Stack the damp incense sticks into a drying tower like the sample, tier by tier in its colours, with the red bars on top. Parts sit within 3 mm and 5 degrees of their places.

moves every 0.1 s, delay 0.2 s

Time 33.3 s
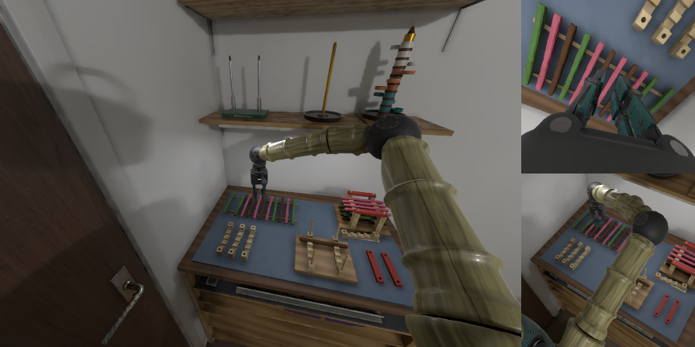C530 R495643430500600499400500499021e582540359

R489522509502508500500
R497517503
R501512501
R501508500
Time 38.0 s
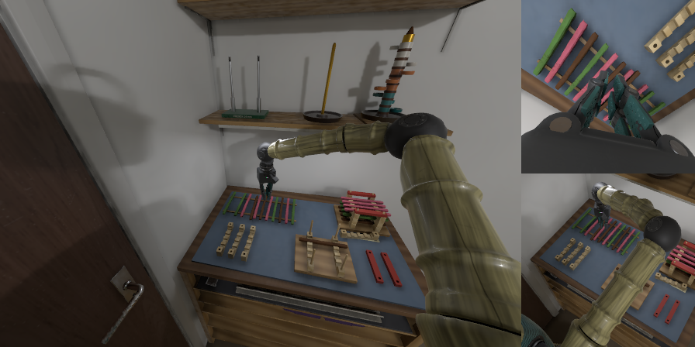C530 R504637426500600500403500475012e594537354

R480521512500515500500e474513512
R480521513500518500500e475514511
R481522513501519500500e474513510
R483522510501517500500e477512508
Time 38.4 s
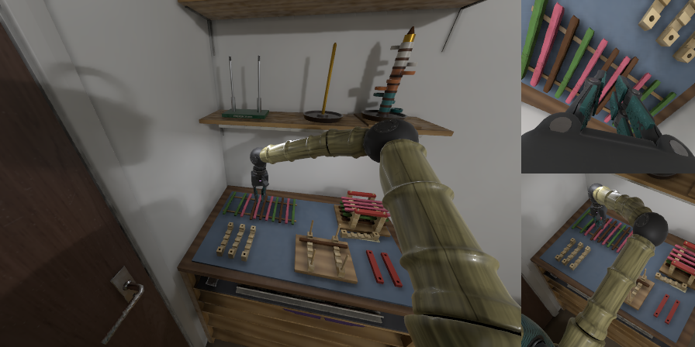C530 R496646431500600500400500492019e585541359

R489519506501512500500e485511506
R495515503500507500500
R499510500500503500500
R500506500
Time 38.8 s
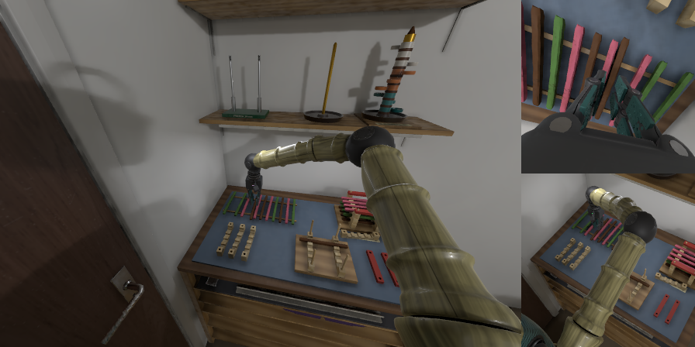C530 R491655434500600500401500514019e575547362

R500503500
hold
hold
R501500501500500498500
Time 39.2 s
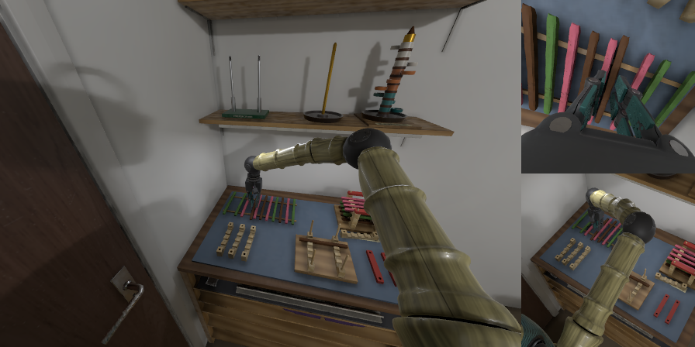C530 R490657434500600500401500516019e574548363

R502500502499500495500
R502501503499500493500
R503502504499500491500
R504502504498501490500
R504502504498501490500
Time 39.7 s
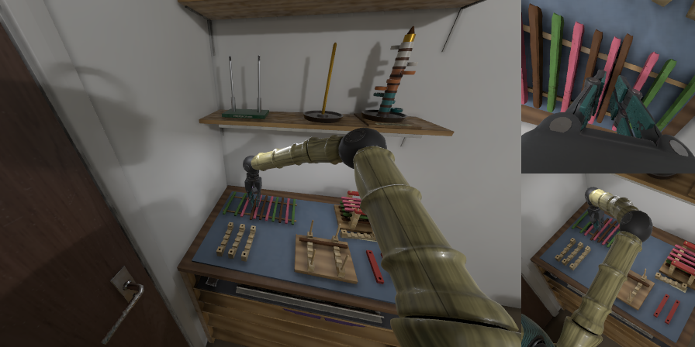C530 R491657435506600499401506516019e570548363

R504502504499500490500
R503502504499500490500
R504503504498500491500e482508502
R503504504498500492500
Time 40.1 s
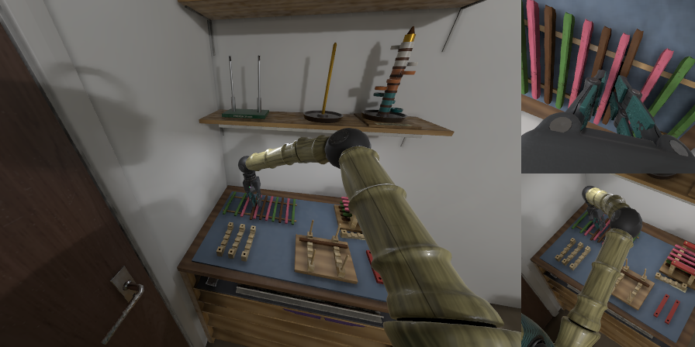C530 R493659437520598497403521516019e560549364

R503504503499500494500
R501503502500500495500
R501503501
R500505500
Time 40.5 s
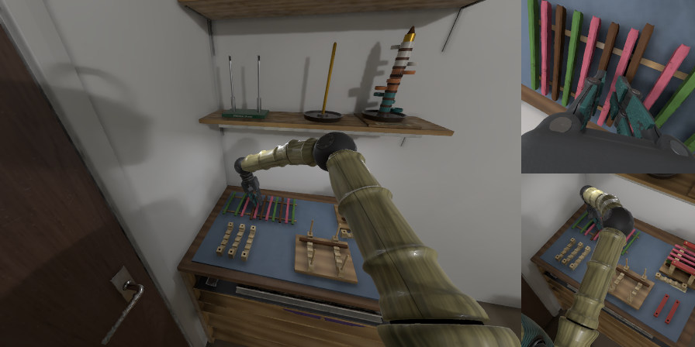C530 R494660439531595494406532515019e553552365

R500506500
R500505499
R499502499
R498501500
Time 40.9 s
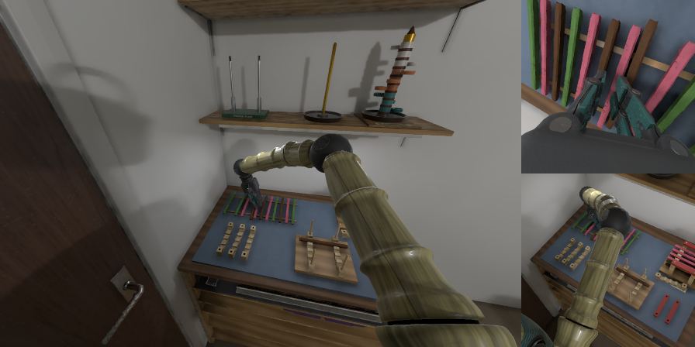C530 R495662439534594494407534515019e551553365

R497501501
R496502501
R495502501
R495503500
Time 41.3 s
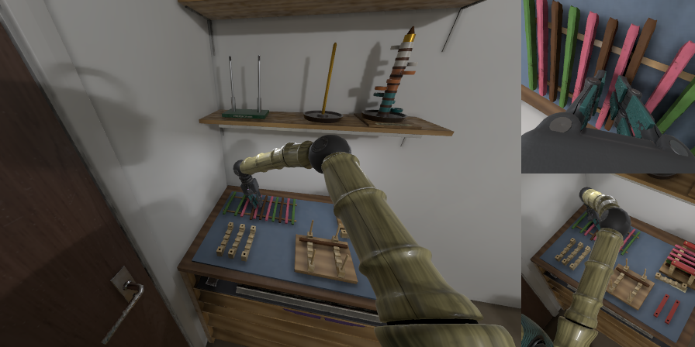C530 R494663439534594494407534515019e550554365

R495503501
R495502501
R496502500
R497501500
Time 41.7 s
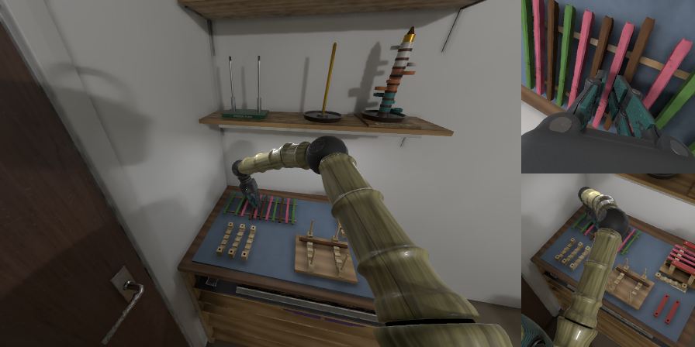C530 R492664440534594494407534515018e548555366

R499497499500500502500
R499493499501500505500
R497491500502500509500e524494499
R493490501502500514500
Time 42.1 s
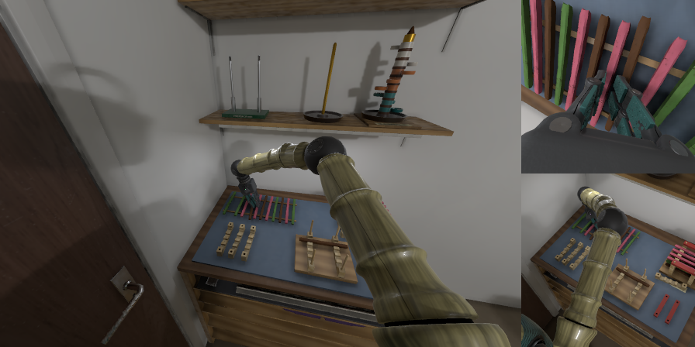C530 R491663440533594494407533515019e548554365

R489493502503500517500
R487496503503500518500
R490499501502500514500
R495501501502500509500
